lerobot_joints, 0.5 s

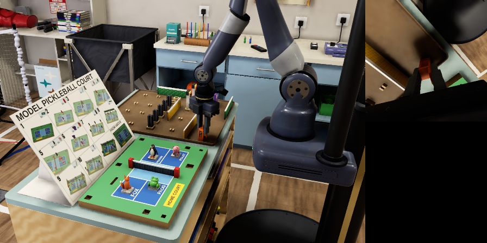R joints 2 35 118 0 28 118, 372 -10 55, 0 0 -100, -88 48 0, 23. Torso joints 441. Base. Camera 120 1118 656, 25 -86 -44, -96 -29 1
{"j1.pos": 1.7, "j2.pos": 35.2, "j3.pos": 117.5, "j4.pos": -0.5, "j5.pos": 27.5, "j6.pos": 117.7, "grip.pos": 21, "t1.pos": 441.1, "forward.pos": 0.0, "left.pos": 0.0, "turn_left.pos": 0.0}

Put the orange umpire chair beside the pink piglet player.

{"j1.pos": -4.0, "j2.pos": 28.6, "j3.pos": 117.3, "j4.pos": -0.5, "j5.pos": 34.3, "j6.pos": 119.5, "grip.pos": 0, "t1.pos": 441.1, "forward.pos": 0.0, "left.pos": 0.0, "turn_left.pos": 0.0}
